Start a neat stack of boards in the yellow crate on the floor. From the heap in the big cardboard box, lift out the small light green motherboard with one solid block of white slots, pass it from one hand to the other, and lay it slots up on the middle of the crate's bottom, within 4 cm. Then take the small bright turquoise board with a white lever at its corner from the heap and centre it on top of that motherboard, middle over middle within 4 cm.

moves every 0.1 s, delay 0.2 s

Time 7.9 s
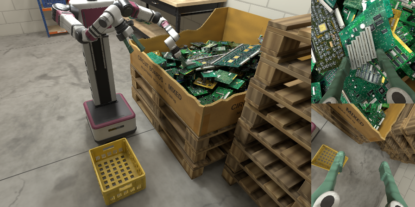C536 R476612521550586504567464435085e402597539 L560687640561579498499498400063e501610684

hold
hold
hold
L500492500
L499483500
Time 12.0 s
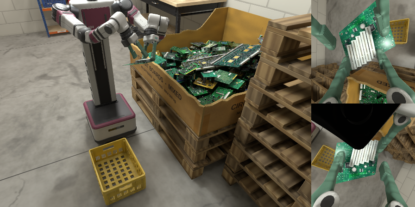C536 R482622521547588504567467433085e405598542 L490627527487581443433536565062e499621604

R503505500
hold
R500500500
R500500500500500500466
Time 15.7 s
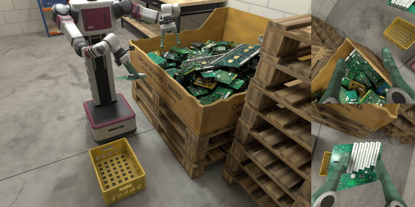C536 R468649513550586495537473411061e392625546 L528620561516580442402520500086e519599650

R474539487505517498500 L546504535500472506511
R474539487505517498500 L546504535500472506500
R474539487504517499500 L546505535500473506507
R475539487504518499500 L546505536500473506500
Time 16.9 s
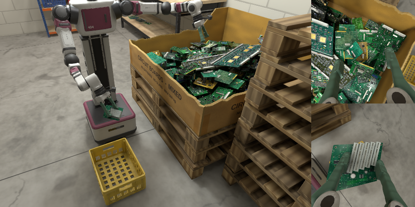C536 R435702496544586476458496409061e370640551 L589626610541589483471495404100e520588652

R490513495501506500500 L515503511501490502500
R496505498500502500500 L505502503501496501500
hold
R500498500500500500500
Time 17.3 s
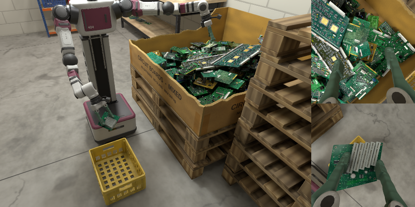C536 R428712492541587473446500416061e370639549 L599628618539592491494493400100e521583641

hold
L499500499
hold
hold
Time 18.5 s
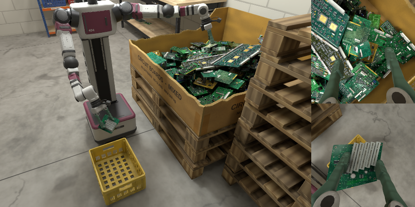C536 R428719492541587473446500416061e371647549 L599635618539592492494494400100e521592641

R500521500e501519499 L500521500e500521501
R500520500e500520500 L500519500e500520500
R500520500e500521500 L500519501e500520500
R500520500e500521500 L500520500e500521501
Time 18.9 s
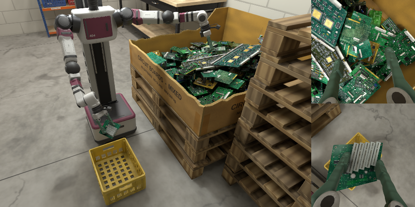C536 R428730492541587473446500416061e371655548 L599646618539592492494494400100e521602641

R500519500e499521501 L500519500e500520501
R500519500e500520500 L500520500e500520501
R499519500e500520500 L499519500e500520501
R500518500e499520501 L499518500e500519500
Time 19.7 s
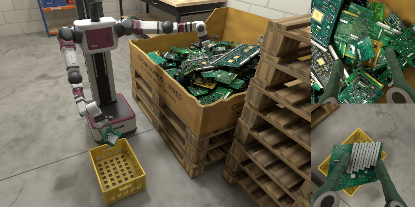C536 R428747492541587473446500416061e371673548 L599664618539592492494494400100e521620642

R499520500e500520500 L500519500e500520500
R500518500e499520501 L500519500e500519500
R500518500e500520500 L500519500e500520500
R500519500e500520500 L500519500e500520500
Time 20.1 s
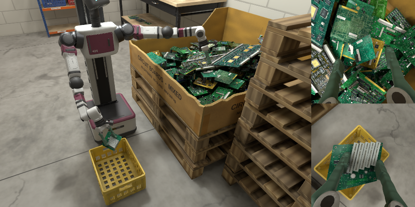C536 R428756492541587473446500416061e371682548 L599672618539592492494494400100e521628642

R500520500e500520500 L500519500e500520500
R500520500e500520500 L499519500e500520500
R500517500e498522501 L499517500e500519500
R500512500e496524503 L500513500e500517500
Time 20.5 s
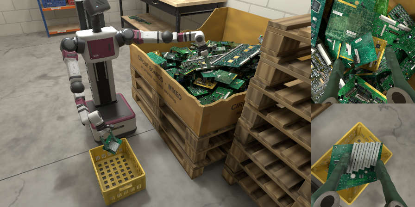C536 R428765492541587473446500416061e371691548 L599681618539592492494494400100e521637642

R500508500e497516502 L500508500e500511500
R500503500e499505500
L500501501
hold
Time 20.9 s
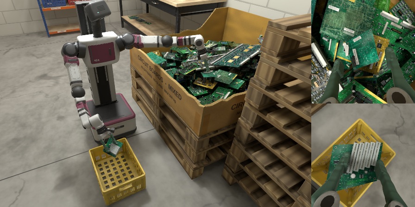C536 R429770492541587473446500416061e370697549 L599686618539592492494494400100e521642641

hold
hold
L499508500
L499516500
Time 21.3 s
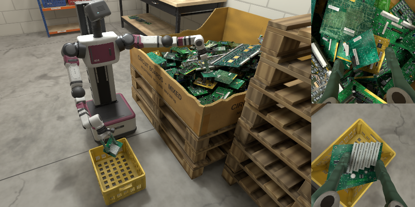C536 R428770492541587473446500416061e370697549 L599686618539592492494494400100e521642641

L500524500500501501500
L500528500
L500524499499500501500
L500517500
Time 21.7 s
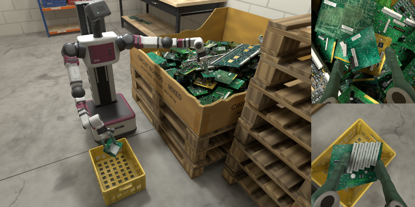C536 R428770492541587473446500416061e370697549 L599694618538592492493494400100e521646641

L500510500
L500506500
L500503500
hold
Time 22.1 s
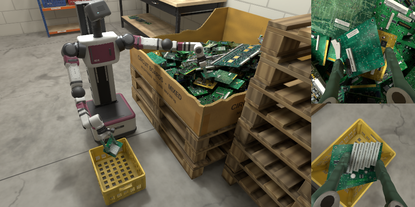C536 R428770492541587473446500416061e370697549 L599701618537592491493493400100e521648639

hold
L500500501500500500483
hold
hold
hold
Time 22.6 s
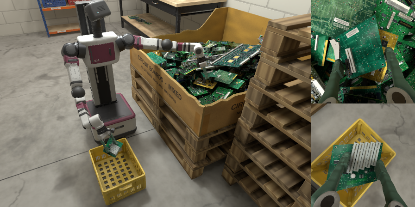C536 R428770492541587473446500416061e370697549 L599702618538592491493493400100e521648639

hold
hold
hold
hold
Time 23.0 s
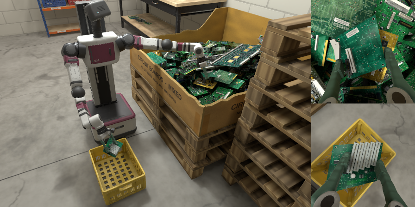C536 R428770492541587473446500416061e370697549 L599702618538592491493493400095e521648639

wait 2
L500491500
L500481500
L499469500
L499461499
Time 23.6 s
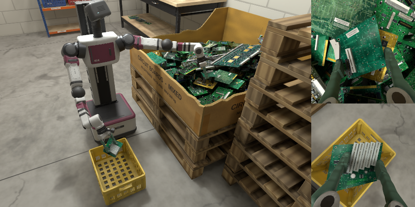C536 R429770492541587473446500416061e370697549 L599699618538592491493493400095e521646640

L499457498501501500500
L496457493501503500500
L490465476502511499500
L484475457503520498500
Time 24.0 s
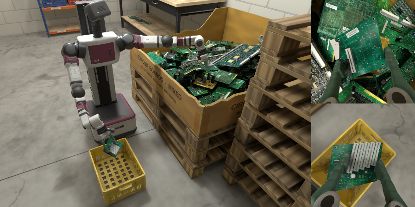C536 R428770492541587473446500416061e370697549 L599682617538592491492494401095e521638639

L479485446503525498500
L477491443503527498500
L475493443502527498500
L473494445501527498500
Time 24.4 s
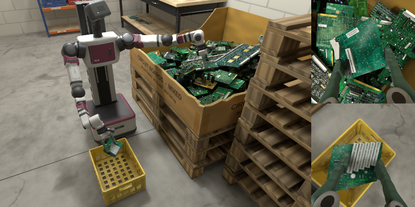C536 R428770492541587473446500416061e370697549 L591672598537592484462499408095e521639633

L475496452501524498500
L477498459501521499500
L474499457500523498500
L468500452499526497500
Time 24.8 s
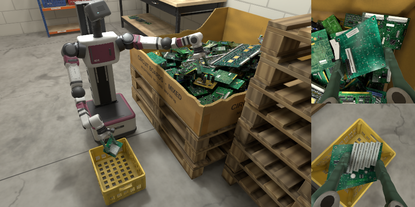C536 R428770492541587473446500416061e370697549 L581670575531591474430504429095e520641624

L466502453499526497500
L467503456499525497500
L467504460498523497500
L466505462497523498500
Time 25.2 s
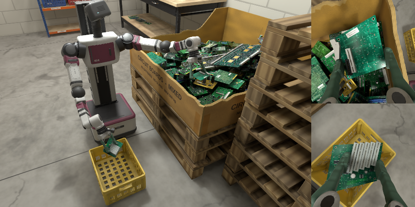C536 R428770492541587473446500416061e370697549 L567671554523590463408507460095e517645614

L462507461496525497500
L458508460495526496500
L460509466495523497500
L465509472495520498500
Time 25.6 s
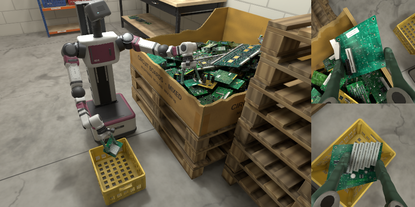C536 R429770492541587473446500416061e370697549 L551674536512587453401512496095e513650607

L461511471494521497500
L455514469492523496500
L457513473492521497500
L461512479493518498500
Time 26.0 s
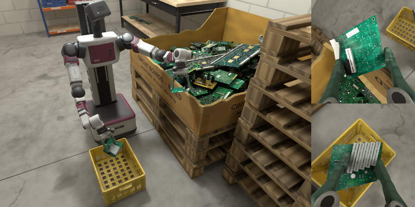C536 R428770492541587473446500416061e370697549 L534679522499583444406518528095e508658601

L457515479491519497500
L450518477489522496500
L448519478488521496500
L450519482488519497500
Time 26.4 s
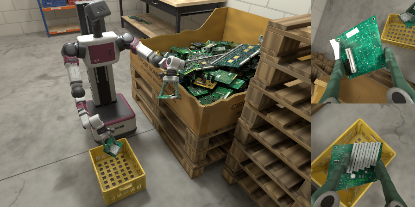C536 R428770492541587473446500416061e370697549 L514685511485575436420528553095e502668597

L454519486489517498500
L457519488489515498500
L453521489487516497500
L447523490485517497500
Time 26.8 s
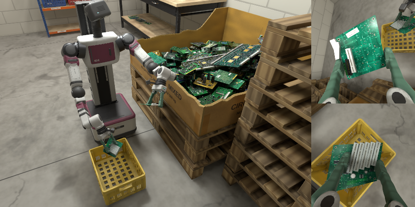C536 R428770492541587473446500416061e370697549 L493694503469565430439543567095e493679595

L446524491484516497500
L449524493485514497500
L460519495488511498500
L472513497492508499500
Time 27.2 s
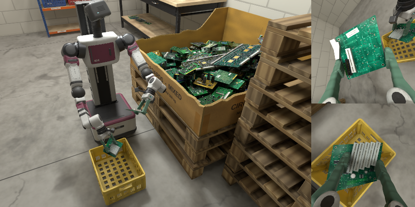C536 R428770492541587473446500416061e370697549 L470705498454551427458561568095e479690595

L486507500496504499500
L496502500
hold
hold
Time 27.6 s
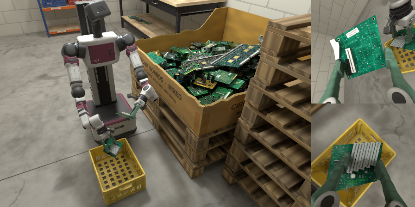C536 R428770492541587473446500416061e370697549 L460710497448544426466568565095e474692595

hold
R500502500e500502500 L500501501
R500505500e500506500 L500505501e500506500
R500509500e500511500 L500510500e500510500
R500514500e500515500 L500514500e500514500
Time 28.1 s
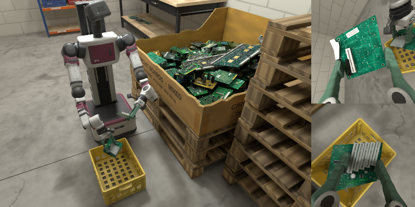C536 R428771492541587473446500416061e370698549 L460711497448544427466568565095e474694595

R500517500e500518500 L500517500e500518500
R500520499e501519499 L500520500e500520500
R500524500e502518498 L500523500e500521500
R500524500e502518498 L500524500e499521500
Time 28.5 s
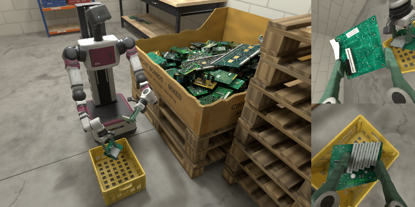C536 R428779492541587473446500416061e371705549 L460719497448544426466568565095e474701595

R500522500e502519499 L500522500e500521500
R500520500e500520500 L500520500e500521500
R500519500e500521500 L500519500e500521500
R500520500e500521500 L500519501e500521500
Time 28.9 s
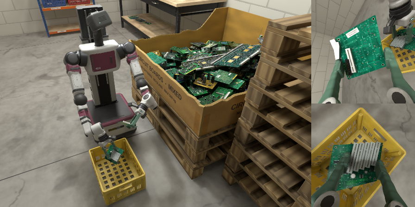C536 R428790492541587473446500416061e371714548 L460729497448544426466568565095e474710595

R499520500e500521500 L500520501e500521500
R500521500e500520500 L500521500e500520500
R500520500e500521500 L500520500e500520500
R500520500e500521500 L500520500e500521500
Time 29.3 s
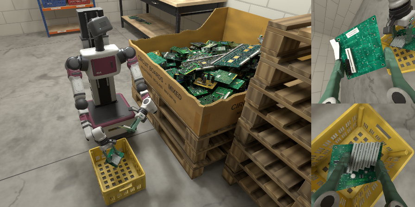C536 R428799492541587473446500416061e371723548 L460738497448544427466568565095e474720595

R500519500e499521500 L500520500e500520500
R500520500e500520500 L500521500e500520500
R500520500e500520500 L500519500e500520500
R500520500e500520500 L500520500e500521500
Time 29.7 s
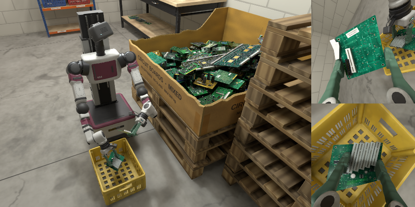C536 R428808492541587473446500416061e371732548 L460748497448544427466568565095e474729595

R500519500e500521500 L500519500e500520500
R500520500e500520500 L500520500e500520500
R500519500e500520500 L500519500e500520500
R500519500e500520500 L500520501e500520500
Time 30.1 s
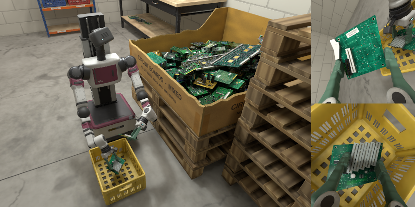C536 R428817492541587473446500416061e371741548 L460757497448544427466568565095e474738595

R500519500e499520500 L500518501e500520500
R500519500e499521501 L500518500e500520500
R500520500e500520500 L500520500e500520500
R500520500e500520500 L500520500e500520500
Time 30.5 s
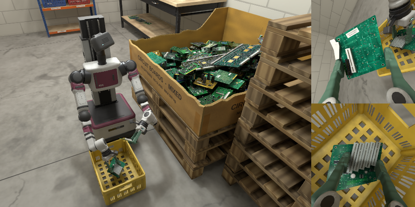C536 R428826492541587473446500416061e371750548 L460765497448544426466568565095e474747595

R500519500e499521500 L500520500e500520500
R500519500e500521500 L500520500e500520500
R500520500e500520500 L500520500e500520500
R500520500e500520500 L500520500e500520500
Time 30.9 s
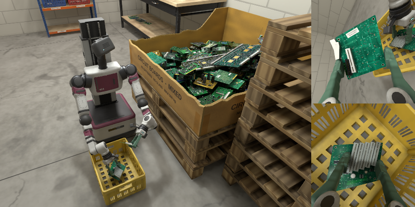C536 R428835492541587473446500416061e371759548 L460774497448544427466568565095e474756595

R500518500e499521501 L500518500e500520500
R500515500e497522502 L500515500e501520500
R499512500e496522503 L500511500e501518500
R500507499e498514502 L500508500e501511500
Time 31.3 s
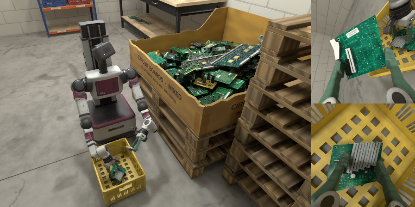C536 R428843493541587473446500416061e371769549 L460783497448544426466568565095e474765595

R500503499
hold
hold
hold
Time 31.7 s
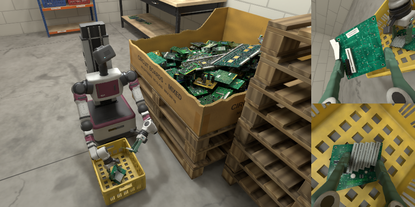C536 R428845492541587473446500416061e370772549 L460784497448544427466568565095e474767595

hold
R500502500
R500504500
R500504501
R500504501
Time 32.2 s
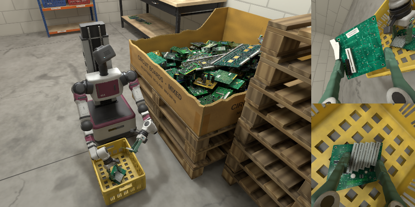C536 R428846492541587473446500416061e371772548 L460785497448544427466568565095e474767595

R500505500
R500505500
R500504500
R500505500
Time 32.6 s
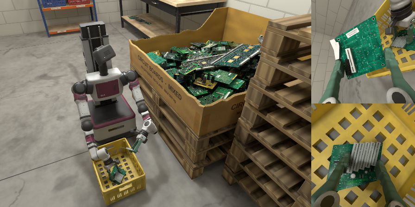C536 R428848492542587473446500416061e372770547 L460785497448544426466568565095e474767595

R500500500500500500500
hold
R499500501
L500499500
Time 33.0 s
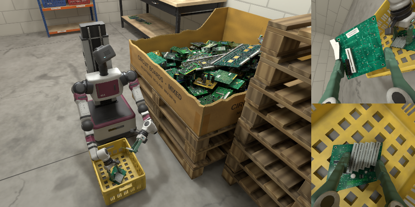C536 R429848492542587473446500416061e372770547 L460785497448544427466568565095e474767595

hold
hold
R500500500500500500523
hold
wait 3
